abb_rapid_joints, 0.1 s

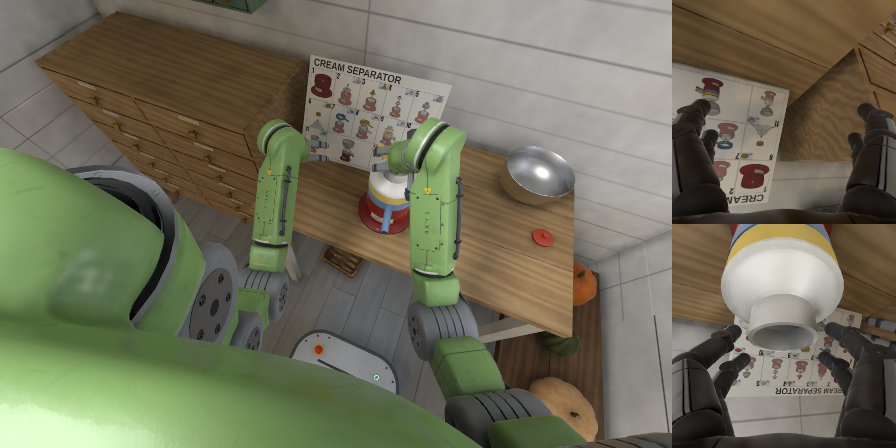R joints -30 9 34 91 136 119 54, 582 68 215, 56 24 -79, -40 92 0, 88, tips 18 -53 147, 18 51 147, -18 48 147, -18 -48 147. L joints 15 -8 34 97 26 -100 -52, 575 357 132, 59 26 -77, -40 92 0, 126, tips 19 83 141, 18 -83 141, -18 -83 141, -18 83 141. Torso joints 667. Base. Camera 93 27 735, 44 19 -88, 40 -92 0
T_ROB_R: MoveAbsJ [-29.5,9.4,33.9,90.8,136.0,119.1,53.7], vmax, fine, tool0;
T_ROB_R: g_MoveTo 87.9;
T_ROB_R: Set_thumb [18.4,-52.6,146.6];
T_ROB_R: Set_index [18.4,51.3,146.8];
T_ROB_R: Set_middle [-18.4,48.1,146.9];
T_ROB_R: Set_ring [-18.4,-48.5,146.7];
T_ROB_L: MoveAbsJ [15.3,-8.1,34.1,96.9,25.6,-100.4,-52.3], vmax, fine, tool0;
T_ROB_L: g_MoveTo 126.1;
T_ROB_L: Set_thumb [18.6,83.3,140.9];
T_ROB_L: Set_index [18.4,-83.0,141.1];
T_ROB_L: Set_middle [-18.4,-83.5,141.1];
T_ROB_L: Set_ring [-18.4,83.1,141.0];
Set_torso [666.9];
Set_base [0.0,0.0,0.0];

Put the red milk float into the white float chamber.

T_ROB_R: MoveAbsJ [-29.6,9.2,35.2,91.0,134.7,121.2,52.5], vmax, fine, tool0;
T_ROB_R: g_MoveTo 84.1;
T_ROB_R: Set_thumb [18.4,-50.1,146.9];
T_ROB_R: Set_index [18.4,49.8,147.2];
T_ROB_R: Set_middle [-18.4,49.8,146.9];
T_ROB_R: Set_ring [-18.4,-49.9,146.6];
T_ROB_L: Set_thumb [18.6,83.5,141.2];
T_ROB_L: Set_index [18.4,-83.3,140.8];
T_ROB_L: Set_middle [-18.4,-83.8,141.0];
T_ROB_L: Set_ring [-18.4,83.0,140.7];
